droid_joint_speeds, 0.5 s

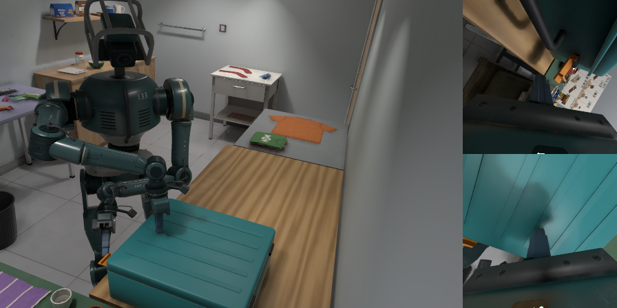R joints 92 7 -105 83 -95 74 -12, 481 28 940, 15 1 -99, 99 0 15, 0. L joints 23 -4 -72 89 -24 -75 -27, 421 -134 836, 76 -18 -63, 61 -14 78, 0. Torso joints 438. Base. Camera 1319 -182 1646, -79 42 -45, 42 90 9

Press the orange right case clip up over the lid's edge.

[0.00, 0.00, 0.00, 0.00, 0.00, 0.00, 0.00, 1.00, 0.06, -0.06, 0.04, -0.18, 0.04, 0.11, 0.01, 0.96, 0.000, 0.000, 0.000, 0.000]
